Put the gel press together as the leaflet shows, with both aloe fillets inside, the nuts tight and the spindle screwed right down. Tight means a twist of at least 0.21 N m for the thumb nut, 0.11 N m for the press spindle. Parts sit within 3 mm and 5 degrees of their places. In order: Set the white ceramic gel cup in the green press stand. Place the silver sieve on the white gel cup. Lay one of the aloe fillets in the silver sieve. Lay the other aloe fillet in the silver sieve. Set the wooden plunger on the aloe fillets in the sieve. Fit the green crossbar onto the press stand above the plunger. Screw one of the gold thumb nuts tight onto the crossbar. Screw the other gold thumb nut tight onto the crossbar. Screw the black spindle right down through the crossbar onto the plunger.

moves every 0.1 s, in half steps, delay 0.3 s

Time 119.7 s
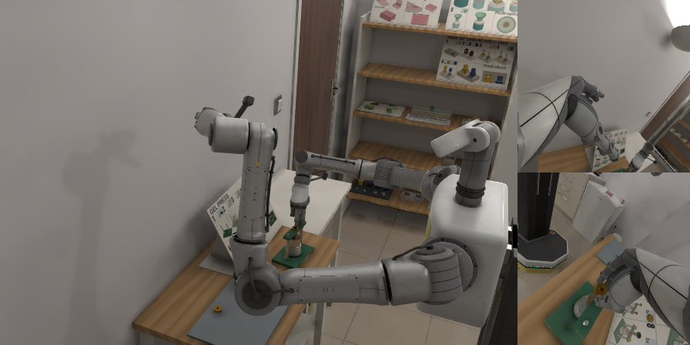C526 R550772695500600498476498403021t515532634i526568636m506568635r488547560e626711676 L485623565539545580585516450103t509510633i525388635m507387635r489387631e506688483

R506508517t499507498
R504508503t499511498i499495499m500495499r500499501
Rt499515496i499492498m499492497
Rt499515496
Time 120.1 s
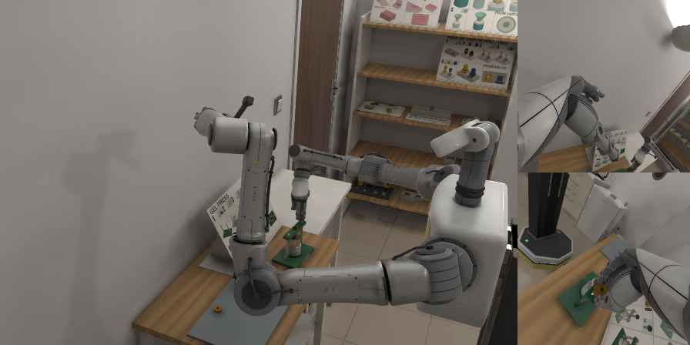C526 R551773707500600498480498402021t515531634i526569635m507569635r488547560e612705672 L485623565539545580585516450103t509510633i525388635m507387635r489387631e506688483

Rt499514496
Rt499512497i499494498m500494498r500501499
Rt499510497m500495498
Rt499509498i499495499
